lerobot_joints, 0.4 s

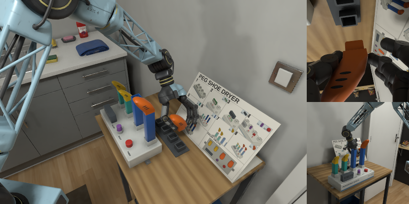R joints 24 37 -9 100 -34 57 51, 546 -457 159, -39 -40 -83, 53 -83 15, 36, tips 0 -34 176, 30 47 178, 0 25 178, -30 46 178. Torso joints 479. Base. Camera -33 -448 753, 75 15 -64, 17 -99 -3
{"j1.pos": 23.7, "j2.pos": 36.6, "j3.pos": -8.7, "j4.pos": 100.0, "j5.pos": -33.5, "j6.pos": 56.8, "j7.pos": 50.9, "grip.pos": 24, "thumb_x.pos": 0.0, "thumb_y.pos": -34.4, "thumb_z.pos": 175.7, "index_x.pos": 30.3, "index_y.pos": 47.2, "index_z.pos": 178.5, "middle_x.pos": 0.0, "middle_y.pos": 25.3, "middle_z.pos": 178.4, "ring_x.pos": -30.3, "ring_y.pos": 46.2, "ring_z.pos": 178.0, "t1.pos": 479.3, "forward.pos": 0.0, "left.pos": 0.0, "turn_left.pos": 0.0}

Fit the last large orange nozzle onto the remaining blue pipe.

{"j1.pos": 22.1, "j2.pos": 30.3, "j3.pos": -5.6, "j4.pos": 97.6, "j5.pos": -30.1, "j6.pos": 66.6, "j7.pos": 48.5, "grip.pos": 14, "thumb_x.pos": 0.0, "thumb_y.pos": -20.6, "thumb_z.pos": 172.2, "index_x.pos": 30.3, "index_y.pos": 46.8, "index_z.pos": 178.5, "middle_x.pos": 0.0, "middle_y.pos": 4.7, "middle_z.pos": 170.7, "ring_x.pos": -30.3, "ring_y.pos": 46.2, "ring_z.pos": 178.5, "t1.pos": 479.2, "forward.pos": 0.1, "left.pos": 0.0, "turn_left.pos": 0.0}
